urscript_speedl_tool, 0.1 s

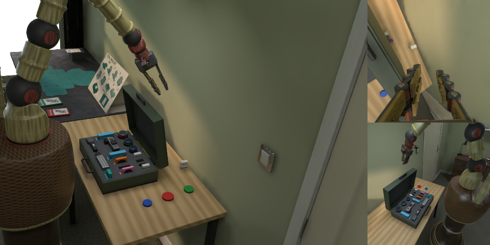R -30 739 1660, 53 85 4, 84 -53 12, 28. Base. Camera 1209, 5 48 87, 99 -10 0

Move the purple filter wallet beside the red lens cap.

speedl(in_tool([0.048, -0.094, 0.010, 0.48, -0.04, -0.32]), a=5)
rq_move(200)
set_base([0.000, 0.000, 0.00])
